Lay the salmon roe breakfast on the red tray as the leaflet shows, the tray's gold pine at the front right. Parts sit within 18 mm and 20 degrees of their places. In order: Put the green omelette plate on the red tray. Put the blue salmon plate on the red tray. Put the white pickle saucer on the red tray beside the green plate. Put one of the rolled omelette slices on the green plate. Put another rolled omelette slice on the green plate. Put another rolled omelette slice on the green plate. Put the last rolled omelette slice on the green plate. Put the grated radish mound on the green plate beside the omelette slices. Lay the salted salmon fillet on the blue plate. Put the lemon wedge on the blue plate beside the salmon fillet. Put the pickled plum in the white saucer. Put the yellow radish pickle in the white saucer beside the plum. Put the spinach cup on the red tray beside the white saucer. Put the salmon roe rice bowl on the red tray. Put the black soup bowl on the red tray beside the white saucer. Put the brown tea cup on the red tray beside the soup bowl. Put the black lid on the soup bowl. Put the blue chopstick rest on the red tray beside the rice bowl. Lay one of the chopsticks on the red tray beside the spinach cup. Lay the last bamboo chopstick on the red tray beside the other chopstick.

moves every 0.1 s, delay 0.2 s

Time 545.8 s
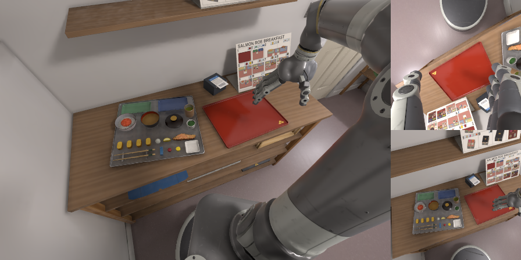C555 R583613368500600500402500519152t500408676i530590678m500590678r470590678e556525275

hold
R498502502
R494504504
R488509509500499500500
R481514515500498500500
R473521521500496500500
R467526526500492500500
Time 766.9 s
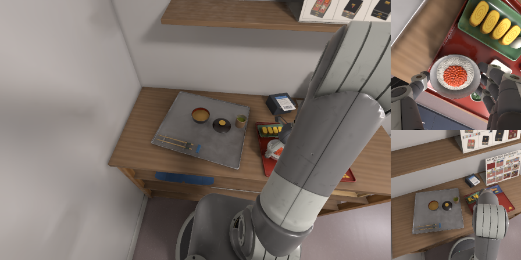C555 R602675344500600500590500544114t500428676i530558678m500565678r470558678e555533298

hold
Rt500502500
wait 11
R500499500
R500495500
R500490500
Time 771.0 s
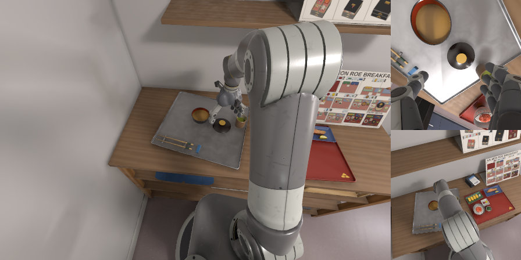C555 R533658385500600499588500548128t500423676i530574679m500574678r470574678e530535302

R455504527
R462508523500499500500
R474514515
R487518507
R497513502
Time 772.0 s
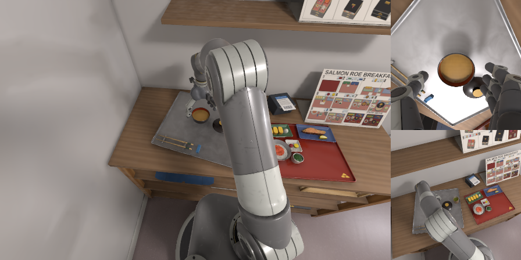C555 R507666401500600499587500550128t500423676i530574679m500574678r470574678e517548316

R501504500
R500509500
R500514500
R500517500
R501517500
R500513500
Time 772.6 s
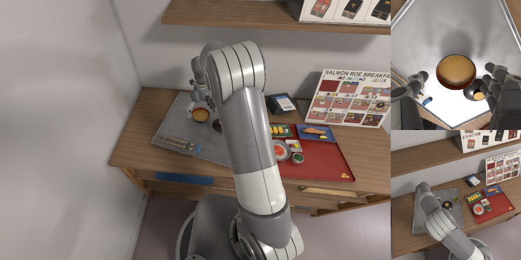C555 R507670401500600499587500550128t500423676i530574679m500574678r470574678e517550318

R500507500
R500503500
R500501500
hold
R500500500
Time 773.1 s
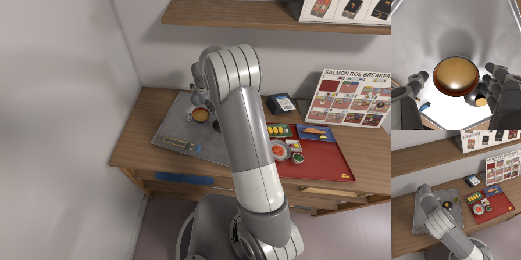C555 R507675401500600499587500550128t500423676i530574679m500574678r470574678e517552320

hold
Rt500506500i500497500m500496500r500497500
Rt500514500i500489500m500488500r500489500
Rt500513500
Ri500489500m500488500r500489500
Rt500504500i500489500m500488500r500489500
Rt500503500i500489500m500488500r500489500
Rt500494500i500501500m500499500r500501500
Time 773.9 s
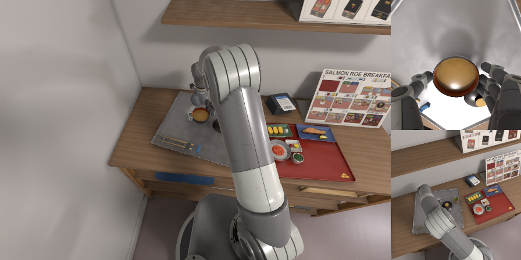C555 R507676401500600500587500550104t500435676i530564678m500562678r470563678e516552320

Rt500501501i500502500m500499500r500501500
Rt500509501i500499500m500496500r500499500
Rt500515501i500494500m500492500r500494500
hold
Rt500516499i500490499m500484499r500490499
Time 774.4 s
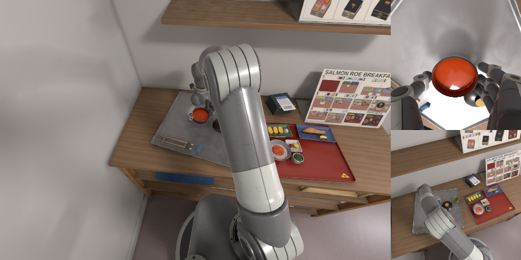C555 R507676401500600500587500550101t500435676i530558679m500559678r470557678e516552320

Rt500515499m500482499r500491499
Rt500516499i500492499m500481499
Ri500494500
hold
hold
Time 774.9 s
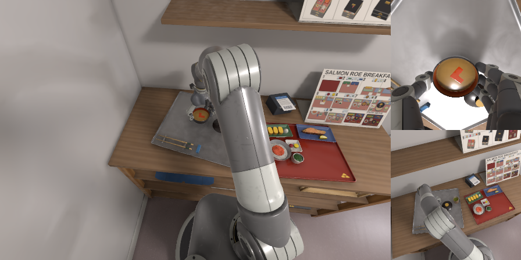C555 R507676401500600499587500550098t500438676i530551678m500559678r470551678e516552320

hold
R500498500
hold
hold
hold
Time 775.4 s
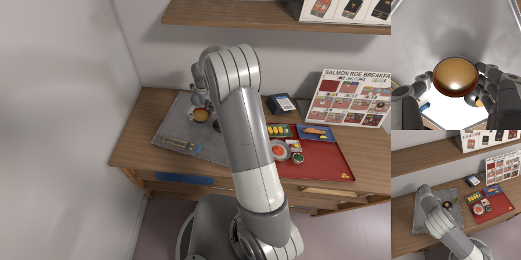C555 R507676401500600499587500550098t500438676i530551678m500559678r470551678e516552320

R501496500
R501492500
R500485499
R500477498
R504470495
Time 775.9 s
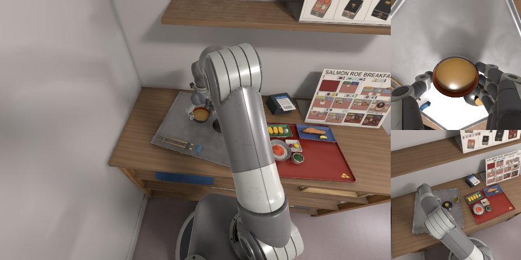C555 R507674402500600500587500550098t500438676i530551678m500559678r470551678e517551319

R508467490
R516469480
R522475470
R526484464500501500500
R529492462
